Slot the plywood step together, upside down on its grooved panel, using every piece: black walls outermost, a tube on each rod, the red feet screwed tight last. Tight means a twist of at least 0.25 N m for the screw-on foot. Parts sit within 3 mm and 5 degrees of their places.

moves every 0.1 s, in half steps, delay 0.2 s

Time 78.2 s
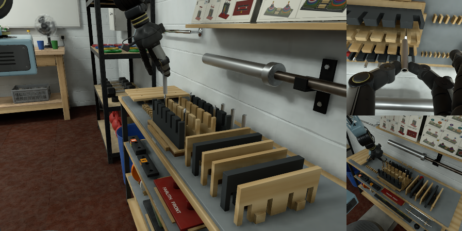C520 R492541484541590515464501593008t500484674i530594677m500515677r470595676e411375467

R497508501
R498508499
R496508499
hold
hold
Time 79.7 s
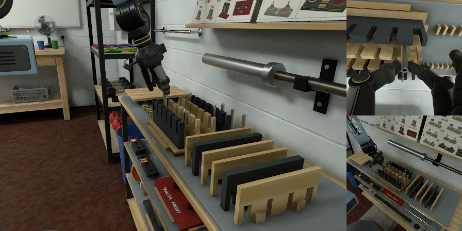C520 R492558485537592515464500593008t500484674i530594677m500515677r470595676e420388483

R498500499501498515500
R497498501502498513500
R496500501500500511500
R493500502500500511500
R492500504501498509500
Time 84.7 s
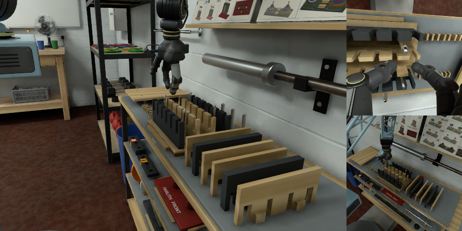C520 R500555484500598519464483592028t500473675i530625657m500525678r470624657e467394409

R604498506501504468500e510512542
R597500508501504468500e510514548
R579502505501502475500
R562506506501502479500
R554508505501502481500
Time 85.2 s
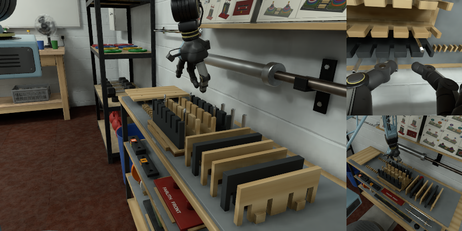C520 R527555486523595520463490592028t500473675i530625657m500525678r470624657e464391422

R548514509500502483500
R539528510500502487500
R533542510
R530546511500500494500
R522544510
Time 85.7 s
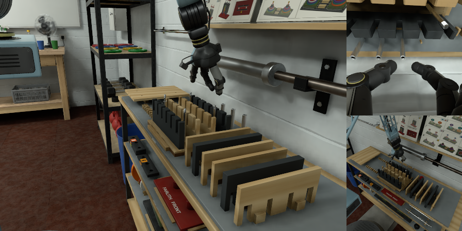C520 R541559487535592520464493593028t500473675i530625657m500525678r470624657e461393441

R509536512
hold
R496506501
hold
hold
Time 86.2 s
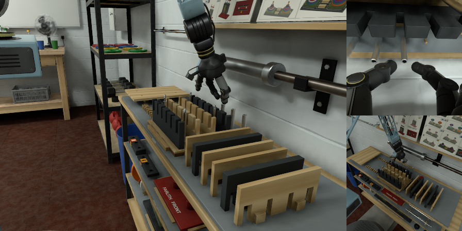C520 R546567489536591521464494593028t500473675i530625657m500525678r470624657e463401456

R499520504499500497500
R504536506
R506546513499500497500
R508538507499502497500
R501522504
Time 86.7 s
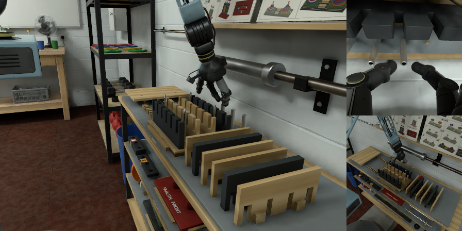C520 R547571490537591520463494593028t500473675i530625656m500525678r470624657e463404462

hold
hold
Rt500501500
Rt500504500m500496500
Rt500508500m500492500
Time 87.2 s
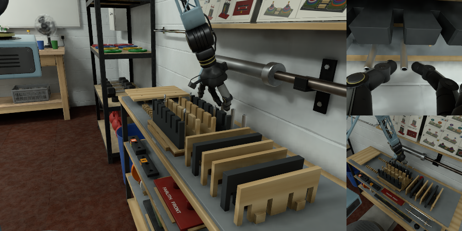C520 R549574490538590520464495593028t500473675i530625656m500525678r470624657e463408468

R494502500t500507500m500493500
Rt500507498i500497503m500490497r500498502
Rt500500501i500500501m500500501r500501500
Rt500503499i500499501m500495498r500500501
Rt500514495i500497502m500479491r500496503
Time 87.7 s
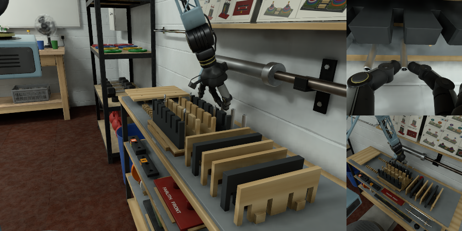C520 R549575490538590520464495593013t500481675i530624657m500517677r470624658e463408468

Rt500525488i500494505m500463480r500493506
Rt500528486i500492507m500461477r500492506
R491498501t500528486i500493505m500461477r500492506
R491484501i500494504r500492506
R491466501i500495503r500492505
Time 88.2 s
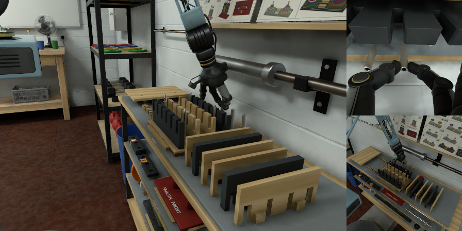C520 R549574490538590520464495593008t500483675i530615666m500514676r470617663e463408469

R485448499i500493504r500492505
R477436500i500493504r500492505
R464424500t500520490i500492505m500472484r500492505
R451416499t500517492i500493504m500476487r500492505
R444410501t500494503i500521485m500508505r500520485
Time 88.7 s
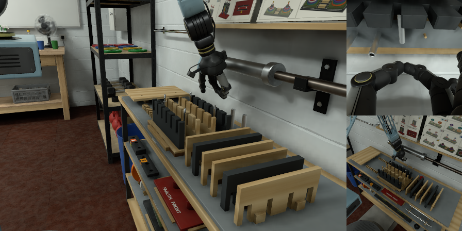C520 R547562491539590520464495593000t500489673i530605672m500505673r470605671e461400459

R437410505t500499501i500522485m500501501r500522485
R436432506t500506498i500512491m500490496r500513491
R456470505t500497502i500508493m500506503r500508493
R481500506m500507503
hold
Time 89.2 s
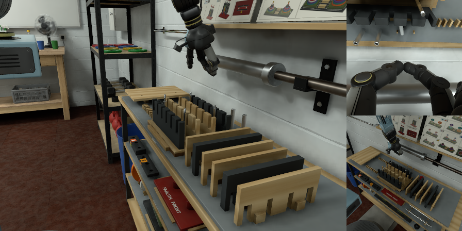C520 R534541491539590520464495593000t500487674i530619662m500507675r470619661e450383439

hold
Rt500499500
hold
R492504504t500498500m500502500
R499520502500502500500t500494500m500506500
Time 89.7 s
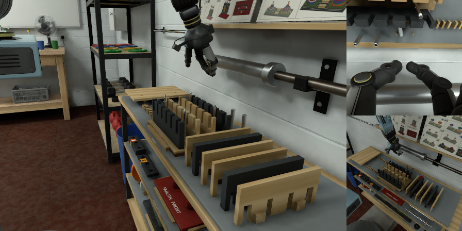C520 R534541491538590520464494593007t500484676i530625657m500514678r470624657e450383438

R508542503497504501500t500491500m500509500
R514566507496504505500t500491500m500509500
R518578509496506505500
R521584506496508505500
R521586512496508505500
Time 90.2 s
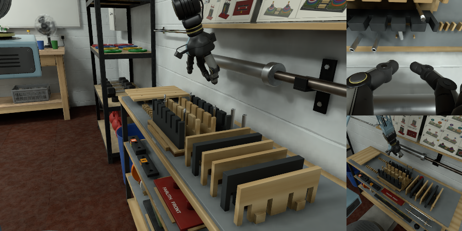C520 R537551492536592518466495594024t500476676i530625657m500523678r470624657e454387443

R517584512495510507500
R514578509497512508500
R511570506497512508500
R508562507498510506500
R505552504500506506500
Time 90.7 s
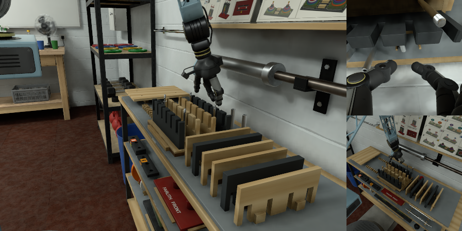C520 R542572494531594512475496597028t500473676i530625657m500524678r470624657e468404451

R501546503499504508500
R499540496499502508500
R498532495499500508500
R495518496501500504500
hold
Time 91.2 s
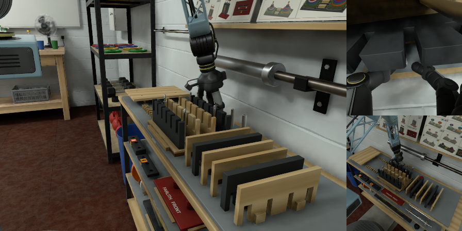C520 R544585494525596509480496598028t500473676i530625657m500525678r470624657e479416449

hold
hold
hold
hold
hold
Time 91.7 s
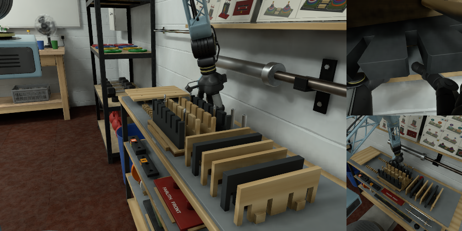C520 R544586494523597509480495598028t500473676i530625657m500525678r470624657e481418447

R496500501
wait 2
R496502501
R496506501499498502500
R496512499498496506500
R497514497497494508500e549550429
R495514496497494508500e546550434
R494512500498494506500e539546446
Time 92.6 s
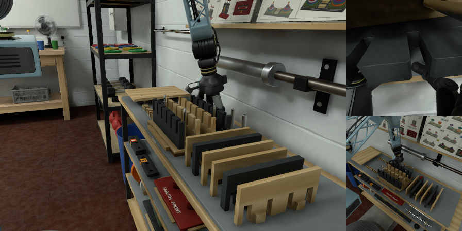C520 R544588494522597509479496598028t500473676i530625657m500525678r470624657e483420444

R493510502497496503500t500502500m500499500e533544457
Rt500505500m500495500e528538463
Rm500492500
R497498501500498500500t500505500m500494500
Rt500505500m500495500
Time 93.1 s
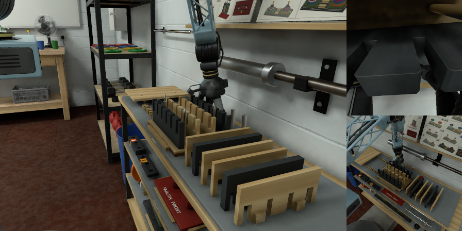C520 R543591493517598508475497597025t500475676i530625657m500523678r470624657e488425438

Rt500505500m500496500
Rt500501500m500499500
Rt500507497i500497503m500489495r500497503
Rt500513494i500493506m500478490r500495505
Rt500518492m500472487r500493506
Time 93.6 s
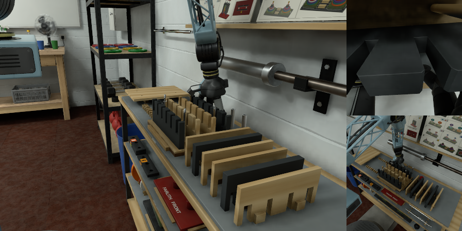C520 R543591493517598508475497597014t500480676i530625657m500517678r470624657e488425437

Ri500492506m500474488r500492506
R497490503501504496500t500517493i500492506r500492506
R499482504505508493500i500492506r500492506
R498472506505508491500i500492505r500492505
R497468508504506489500i500492505r500492505
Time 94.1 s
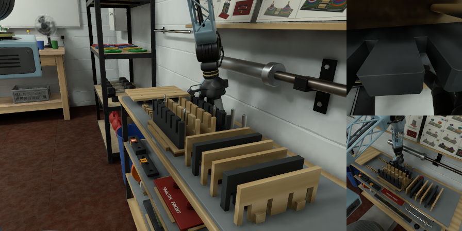C520 R544591493517598508476496597009t500482675i530615665m500514677r470615664e487425438

R501452515504504484500i500492505r500492505
R500446530502500482500i500492505r500492505
R488452557501500485500i500493504r500492505
R469472585500500489500
R459484602500504494500
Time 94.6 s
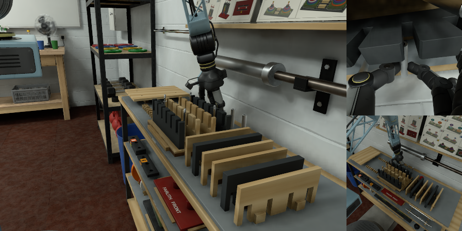C520 R545581496529595511479494598009t500482675i530603673m500514677r470603672e477413450

R449488611500508494500
R438488605499520496500e474516565
R427488601499530496500e472516560
R424486591500540494500e465516560
R420486584498546493500
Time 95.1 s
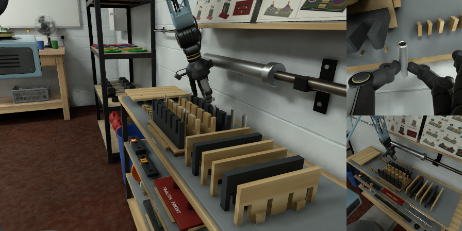C520 R536575520535593510486495599009t500482675i530599675m500514677r470598676e463411473

R421488577498552495500
R423492570497554497500
R428496563497554497500
R434498557497554497500
R440504553497556497500
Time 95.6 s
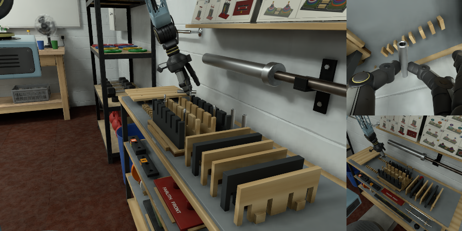C520 R517573541539592493527495596009t500482675i530599675m500514677r470598676e448414491

R447506551499556497500
R454512549500554500500
R461512548500554500500e499556538
R462514546501554498500e497558537
R456512550501550498500e491556535
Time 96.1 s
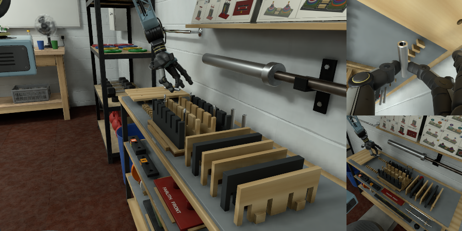C520 R500573555534590473569496572009t500482675i530599675m500514677r470598676e441424505

R459510542501540498500
R469504533501530498500
R482502519501518498500
R496500505
hold
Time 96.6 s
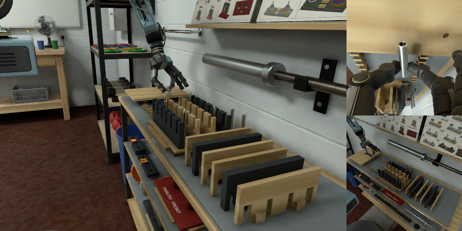C520 R491577566522590463592494539009t500482675i530599675m500514677r470598676e439437513

hold
hold
hold
hold
R502496501
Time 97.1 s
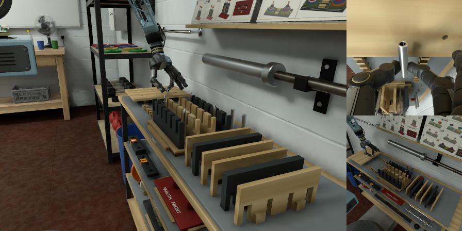C520 R491577567521590462593494536009t500482675i530599675m500514677r470598676e439438513

R500496500
hold
hold
hold
R500504500502504501500
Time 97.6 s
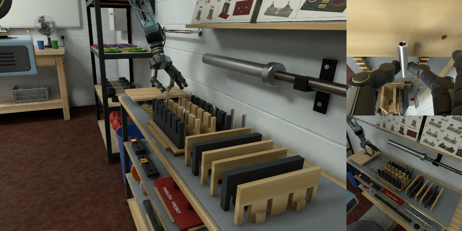C520 R491577566521590462593494536009t500482675i530599675m500514677r470598676e439438513

R501510498503508503500
R501514496503512503500
R501514496504512501500
R499516497502508501500
R498516499t500513495i500499500m500480491
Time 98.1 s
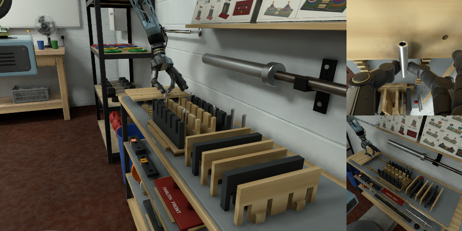C520 R492579566517591463595495531009t500482675i530599675m500514677r470598676e441439513

Rt500504499m500493498
Rt500499500i500501500m500500501
Ri500501500m500500499
Rt500498500m500500499
hold
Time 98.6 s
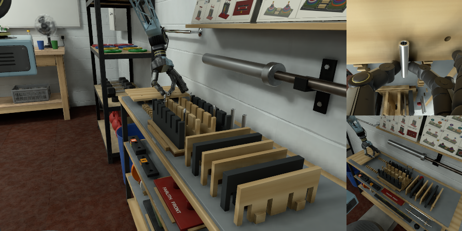C520 R492581566516591463596495528011t500482675i530599675m500517679r470598676e442441513

Rt500496500m500501499
Rt500491501i500508495m500506500r500509495
Rt500489502i500513492m500508500r500515491
Rt500488502i500516490r500519487
Rt500488502i500515489m500503500r500517487
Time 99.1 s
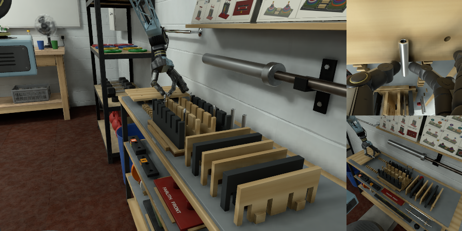C520 R492581566516591463596495528017t500480674i530603673m500520677r470602673e442441513

Rt500488503i500511491r500512490
Ri500505496r500508494
Rt500491503i500504497r500504497
R496502499t500491503
R496488499i500505495
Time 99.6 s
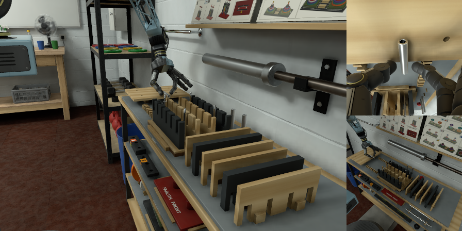C520 R492581566516591463596495528029t500473675i530618663m500525678r470624658e442441513

R496472499503500499500t500493502r500500499
R498462495512498502500t500499501i500504496
R502462490523498506500t500506499r500501499
R505476481536496513500t500507498
R506488477547494517500
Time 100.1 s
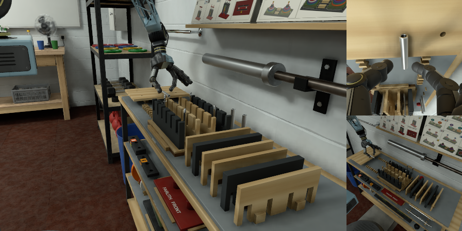C520 R492577566516593466596495529036t500466677i530623658m500525678r470623658e442436511

R507492475553492519500e558428404
R506492477554492520500t500502500e556442405
R505494481549494518500e561462409
R504498482541496515500e568484412
R503500486536498513500e575500412
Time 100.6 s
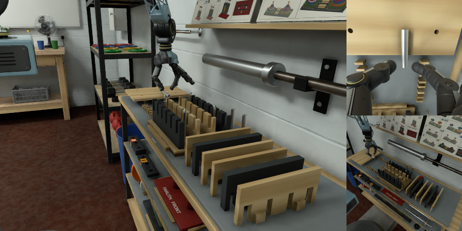C520 R493574561502600508594495533029t500472676i530624657m500525678r470625657e453418491

R502500488534498512500e581512406
R502500488532496512500e586524399
R500502487532496512500e590536394
R500506489532498512500e592550389
R501506492532498512500e592564382
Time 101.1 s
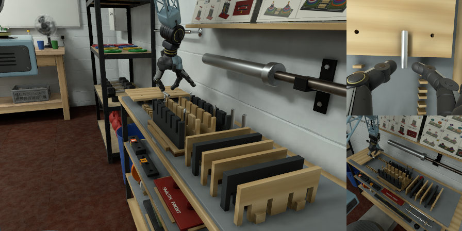C520 R494574558492593536594495534029t500473676i530624657m500525678r470625657e470417470

R496508492532498512500e593582374
R496508494532500512500e592596365
R493508495532500512500e587612359
R490508498532498512500e581628355
R496510494534500512500e571644351
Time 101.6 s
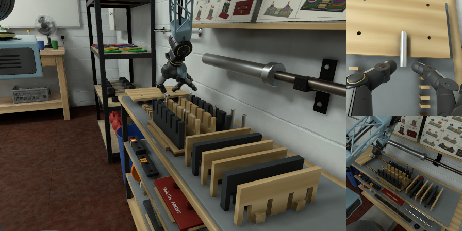C520 R496576556483579559594495534029t500473676i530624657m500525678r470625657e489430444

R503510491534500512500e557646357
R503510492530500511500e540640378
R499506497521500508500e524612411
R496502501511500504500
hold
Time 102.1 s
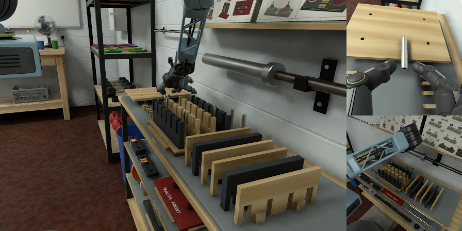C520 R496578554477560576594494533029t500473676i530624657m500525678r470625657e502458416

hold
R497500501
hold
R499500502
R498508510499500502500
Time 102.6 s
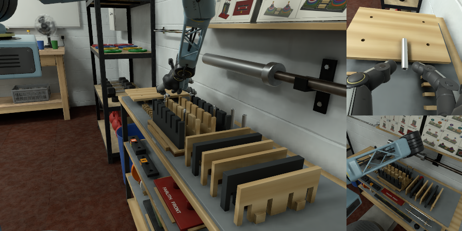C520 R496578554476558578594494533029t500473676i530624657m500525678r470625657e504465411

R498520518
R495526519
R495524515t500502500
R495514509500500500500t500505500m500496500
Rt500508500m500493500
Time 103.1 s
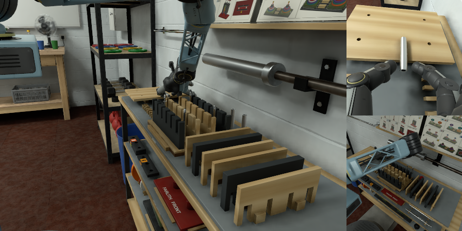C520 R496582557475558578594496533029t500473676i530624657m500525678r470625657e504469414

R497500501t500505500m500490500
Rt500505500m500496500
Rt500505500m500496500
Rt500505498i500499501m500494498r500499501
Rt500515494i500495504m500477490r500494505
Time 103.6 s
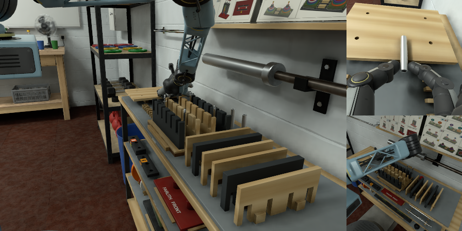C520 R495584558475557578594496533014t500480676i530624657m500517678r470625657e505471415

Rt500524488i500493506m500463480r500493506
Ri500492506m500464480r500492506
R497496501i500492506m500466481r500492506
R497482501t500522490i500492506m500467483r500492506
R496464499498500499500t500521490i500492505m500468483r500492505
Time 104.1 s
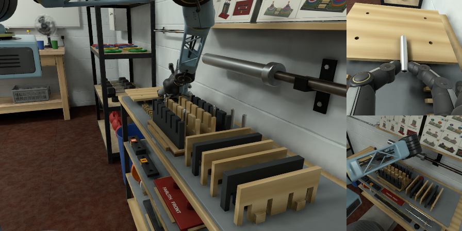C520 R495584558475557578594496533008t500483675i530617663m500515677r470617663e505471415

R495452485491498497500i500492505m500469484r500492505
R491450473481494493500t500520491i500492505r500492505e481396512
R487454465474492490500i500492505r500492505e471382526
R487460461472492490500i500492504m500470484r500492505e464382534
R487464459470492489500i500491504r500492504e458388538
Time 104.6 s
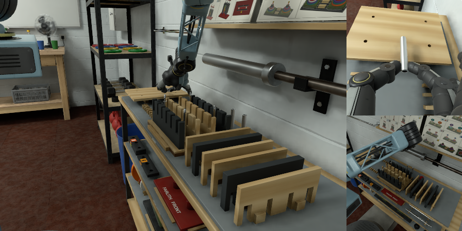C520 R495575554475564573593496536008t500483675i530605671m500515677r470605671e502456417

R492464459471492487500e452394538
R496458452469492486500e445396533
R502452448468492484500t500519491i500498501m500470485r500497501e440400529
R506446443466490481500e438406524
R513444436464490481500e438414518
